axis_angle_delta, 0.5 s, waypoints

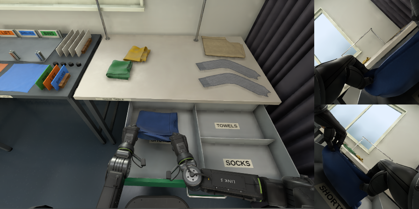R 402 -67 771, 64 16 -75, 73 19 66, 1, tips 14 26 104, 18 39 104, 3 40 106, -10 38 103, -23 40 92. L 444 94 771, 65 -9 -75, -75 11 -66, 0, tips 14 -30 104, 18 -43 106, 4 -42 106, -11 -38 102, -24 -40 92. Base. Head 0 53. Camera 126 -1 1393, 60 0 -80, 0 -100 0

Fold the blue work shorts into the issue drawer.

right position: -3.4 -0.9 -2.8; rotation: -0.26 0.95 0.18 11.1; gripper: 0.0; thumb: 0.3 2.9 -1.3; index: -0.3 -1.6 -0.9; middle: 0.2 -1.1 -0.7; little: 0.0 0.0 0.0
left position: -3.9 -0.8 -2.7; rotation: 0.14 0.99 0.09 11.2; thumb: 0.3 -3.2 -1.7; index: -0.2 1.9 -1.0; middle: 0.1 1.1 -0.7; ring: 0.0 -0.1 0.1; little: 0.0 -0.1 0.0
base: -0.1 0.0 0.0
